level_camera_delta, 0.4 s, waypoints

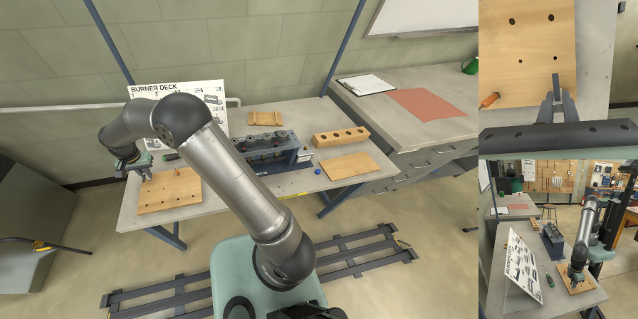R -388 582 360, -1 100 0, -98 -1 -21, 13. Base. Camera 635, 0 80 60, 100 0 0

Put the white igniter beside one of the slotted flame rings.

R506470502500500500487
